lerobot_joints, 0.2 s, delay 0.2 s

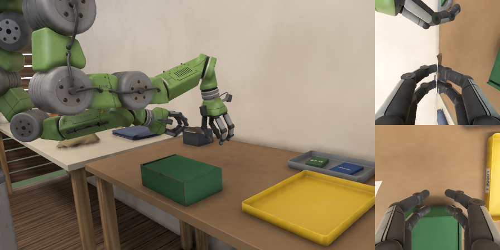R joints -7 -8 80 32 36 -114 136, 582 -146 152, 20 -1 -98, -3 -100 0, 30, tips 18 -23 146, 18 23 147, -18 23 146, -18 -23 147. L joints -41 -35 52 84 -38 -60 73, 539 7 187, 94 1 -34, -34 0 -94, 0, tips 18 3 146, 18 -6 146, -18 -7 145, -18 3 145. Torso joints 754. Base. Camera -134 -853 406, 62 76 -20, 76 -64 -7
{"right_j1.pos": -6.7, "right_j2.pos": -7.8, "right_j3.pos": 80.2, "right_j4.pos": 32.3, "right_j5.pos": 35.7, "right_j6.pos": -113.7, "right_j7.pos": 135.7, "right_grip.pos": 24, "right_thumb_x.pos": 18.3, "right_thumb_y.pos": -23.0, "right_thumb_z.pos": 146.5, "right_index_x.pos": 18.4, "right_index_y.pos": 22.7, "right_index_z.pos": 146.6, "right_middle_x.pos": -18.4, "right_middle_y.pos": 23.3, "right_middle_z.pos": 146.4, "right_ring_x.pos": -18.4, "right_ring_y.pos": -23.4, "right_ring_z.pos": 146.6, "left_j1.pos": -41.3, "left_j2.pos": -35.0, "left_j3.pos": 52.0, "left_j4.pos": 83.7, "left_j5.pos": -37.6, "left_j6.pos": -60.1, "left_j7.pos": 73.2, "left_grip.pos": 0, "left_thumb_x.pos": 18.0, "left_thumb_y.pos": 3.4, "left_thumb_z.pos": 145.8, "left_index_x.pos": 18.4, "left_index_y.pos": -6.2, "left_index_z.pos": 146.2, "left_middle_x.pos": -18.4, "left_middle_y.pos": -6.9, "left_middle_z.pos": 145.1, "left_ring_x.pos": -18.4, "left_ring_y.pos": 2.8, "left_ring_z.pos": 145.2, "t1.pos": 753.6, "forward.pos": 0.0, "left.pos": 0.0, "turn_left.pos": 0.0}

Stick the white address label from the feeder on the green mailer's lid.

{"right_j1.pos": -6.7, "right_j2.pos": -7.9, "right_j3.pos": 80.2, "right_j4.pos": 32.4, "right_j5.pos": 35.7, "right_j6.pos": -113.7, "right_j7.pos": 135.7, "right_grip.pos": 23, "right_thumb_x.pos": 18.3, "right_thumb_y.pos": -22.4, "right_thumb_z.pos": 146.1, "right_index_x.pos": 18.4, "right_index_y.pos": 22.7, "right_index_z.pos": 146.5, "right_middle_x.pos": -18.4, "right_middle_y.pos": 23.4, "right_middle_z.pos": 146.4, "right_ring_x.pos": -18.4, "right_ring_y.pos": -23.7, "right_ring_z.pos": 146.7, "left_j1.pos": -42.6, "left_j2.pos": -34.7, "left_j3.pos": 51.8, "left_j4.pos": 83.6, "left_j5.pos": -37.7, "left_j6.pos": -60.9, "left_j7.pos": 74.0, "left_grip.pos": 0, "left_thumb_x.pos": 18.1, "left_thumb_y.pos": -23.7, "left_thumb_z.pos": 127.5, "left_index_x.pos": 18.4, "left_index_y.pos": 34.4, "left_index_z.pos": 116.1, "left_middle_x.pos": -18.4, "left_middle_y.pos": 29.1, "left_middle_z.pos": 119.1, "left_ring_x.pos": -18.4, "left_ring_y.pos": -33.4, "left_ring_z.pos": 117.5, "t1.pos": 753.6, "forward.pos": 0.1, "left.pos": 0.0, "turn_left.pos": 0.0}
